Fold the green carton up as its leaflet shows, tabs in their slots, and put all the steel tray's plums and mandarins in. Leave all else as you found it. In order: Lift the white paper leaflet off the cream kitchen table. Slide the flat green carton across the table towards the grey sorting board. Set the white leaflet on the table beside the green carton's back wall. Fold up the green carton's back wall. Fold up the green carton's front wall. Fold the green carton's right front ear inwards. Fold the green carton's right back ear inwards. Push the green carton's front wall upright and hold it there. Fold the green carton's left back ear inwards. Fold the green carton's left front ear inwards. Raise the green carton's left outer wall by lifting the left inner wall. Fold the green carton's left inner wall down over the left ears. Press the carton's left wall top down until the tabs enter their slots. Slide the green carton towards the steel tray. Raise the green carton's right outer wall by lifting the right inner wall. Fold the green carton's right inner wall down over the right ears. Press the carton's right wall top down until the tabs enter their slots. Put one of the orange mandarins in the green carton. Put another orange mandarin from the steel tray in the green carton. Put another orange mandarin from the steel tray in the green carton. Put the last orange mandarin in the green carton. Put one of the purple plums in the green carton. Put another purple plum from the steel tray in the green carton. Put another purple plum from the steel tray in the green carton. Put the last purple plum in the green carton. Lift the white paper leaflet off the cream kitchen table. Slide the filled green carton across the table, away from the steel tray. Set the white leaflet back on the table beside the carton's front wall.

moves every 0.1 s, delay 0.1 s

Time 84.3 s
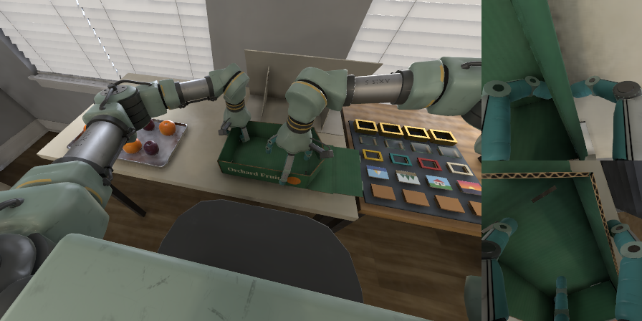C554 R533608332500600500404500472122t500428649i559536650m443533650e596533306 L497625374507599510400507500022t500520631i516492629m484492629e430565335 E512554

R457487482500524497500t500512500i489493501m511494500
R453494481500526497500t500503499i501500498m499501498e457497517
R453497480500526497500i502501497m497502497e455499516 Li488510489m506506496
R453498481501526497500t500498498i505502497m495503497e453501515
R453498482501526497500i500500499e452505514
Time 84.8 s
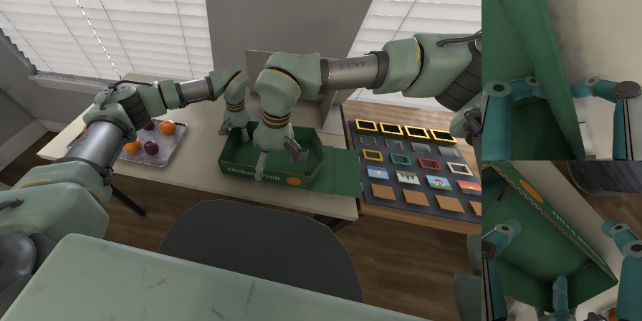C554 R516601325505600500400505505122t500431647i560535648m441534647e578528312 L497626374508599510400508500021t500520630i516492629m483492629e431565335 E512554

R454498485501525497500t500506500i493496501m508495501
R461499491500520498500t500516501i481489501m520489501
R469500497500513498500t500504500i497498499m504497500
R477499502500507499500i500500499 Lt500488492m505506497
R481499505t500496499i503502499m495502499
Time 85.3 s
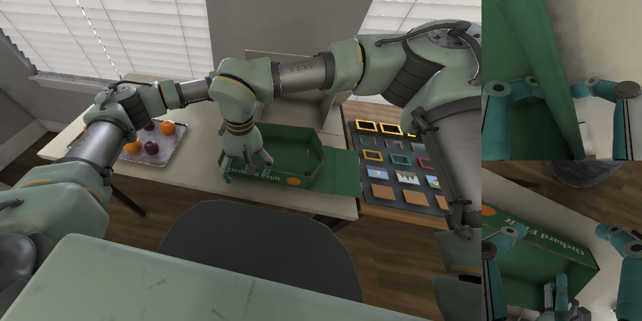C554 R500601321509600498406509533099t500441647i550529648m452528647e563530315 L497626374508599510400508500021t500519630i516492629m483492629e431565335 E512554

R485499506t500500499
R487499507t500505500i497498500m503499500
R488499507t500506500i495497500m506497500
R488499507t500512500i486492500m515492500
R488499507t500503500i496498500m503498500
